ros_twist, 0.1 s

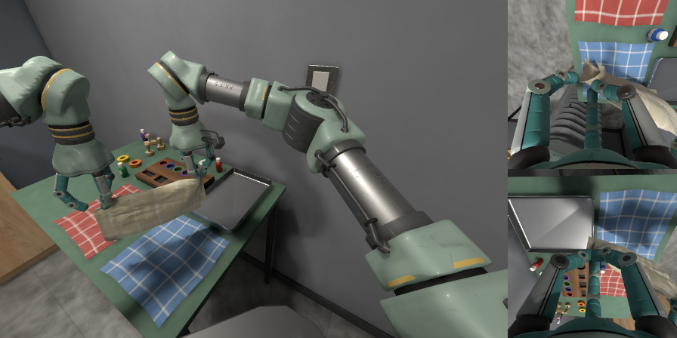R 563 -29 220, 1 -5 -100, -17 98 -5, 0, tips 0 -6 146, 6 1 141, -6 8 147. L 525 192 220, -5 10 -99, 94 -34 -8, 18, tips 0 7 146, 28 -16 147, -9 -6 148. Base. Head -19 35. Camera 110 -29 533, 78 -26 -57, -32 -95 0

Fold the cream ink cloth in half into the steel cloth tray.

right_twist: {linear: {x: 0.001, y: -0.008, z: -0.001}, angular: {x: 0.00, y: 0.00, z: 0.00}}
right_gripper: {position: 0.027}
right_thumb: {thumb_x: 0.000, thumb_y: 0.000, thumb_z: 0.000}
right_index: {index_x: 0.000, index_y: 0.000, index_z: 0.000}
right_middle: {middle_x: 0.000, middle_y: 0.000, middle_z: 0.000}
left_twist: {linear: {x: 0.001, y: -0.008, z: 0.001}, angular: {x: 0.03, y: 0.00, z: 0.00}}
left_gripper: {position: 0.015}
left_thumb: {thumb_x: 0.000, thumb_y: 0.000, thumb_z: 0.000}
left_index: {index_x: 0.000, index_y: 0.000, index_z: 0.000}
left_middle: {middle_x: 0.000, middle_y: 0.000, middle_z: 0.000}
cmd_vel: {linear: {x: 0.079, y: -0.197}, angular: {z: 0.26}}
head: {pan: 0.00, tilt: 0.00}
